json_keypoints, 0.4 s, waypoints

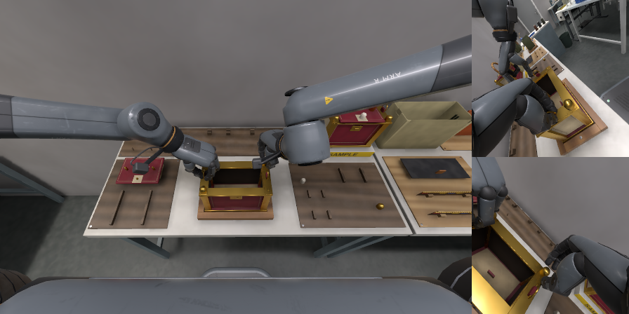R 438 -92 938, 0 -1 -100, 98 20 0, 23, tips 16 27 123, 25 67 124, 6 67 124, -13 40 65. L 393 87 927, 1 0 -100, 0 100 0, 0, tips 16 -37 123, 24 -52 124, 6 -53 124, -14 -43 56. Base. Head 0 55. Camera 120 0 1404, 57 0 -82, 0 -100 0
{"right": {"points": [437.9, -90.4, 1058.3, 417.0, -96.1, 938.3, 459.2, -87.3, 938.3], "thumb": [16.3, 27.2, 123.0], "index": [25.3, 66.7, 124.3], "middle": [5.6, 66.9, 124.0], "ring": [-13.1, 40.3, 65.3]}, "left": {"points": [391.9, 87.9, 1046.9, 392.5, 97.4, 926.8, 392.6, 77.4, 926.9], "thumb": [16.3, -37.4, 122.6], "index": [24.0, -52.4, 123.7], "middle": [5.6, -53.2, 124.2], "ring": [-13.6, -43.2, 56.0]}, "base": [0.0, 0.0, 0.000], "head": [-0.001, 0.960]}

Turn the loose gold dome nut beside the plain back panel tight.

{"right": {"points": [440.6, -93.6, 1048.1, 424.6, -108.3, 928.1, 456.8, -79.4, 928.0], "thumb": [16.4, 26.9, 123.1], "index": [25.2, 66.5, 124.3], "middle": [5.6, 66.4, 124.0], "ring": [-13.2, 40.7, 66.5]}, "left": {"points": [393.6, 88.6, 1041.8, 393.8, 98.4, 921.8, 393.9, 78.4, 921.8], "thumb": [24.0, -74.4, 102.6], "index": [22.0, -30.7, 111.8], "middle": [5.6, -34.7, 113.9], "ring": [-13.5, -43.2, 56.0]}, "head": [0.001, 0.960]}
